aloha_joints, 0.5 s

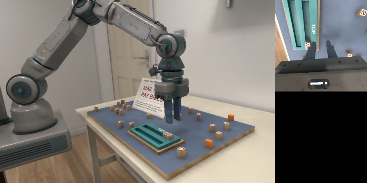R joints 19 40 -37 91 27 58 14, 457 -384 83, 0 1 -100, 98 20 1, 29. Torso joints 421. Base. Camera 109 -811 299, 46 86 -22, 87 -48 -7
[0.340, 0.695, -0.637, 1.595, 0.475, 1.013, 0.244, 0.26, 0.421, 0.000, 0.000, 0.000]

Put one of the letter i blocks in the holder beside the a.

[0.295, 0.844, -0.516, 1.256, 0.427, 1.144, 0.148, 0.26, 0.421, 0.000, 0.000, 0.000]
